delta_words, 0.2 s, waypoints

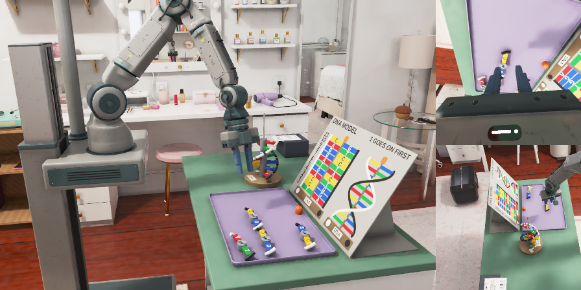R 76 428 1108, 14 95 -27, 89 -1 45, 26. Base. Camera 1319, -1 30 95, 100 2 0

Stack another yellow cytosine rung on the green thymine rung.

R right 1 down 21 near 54 cw 5 B500500500
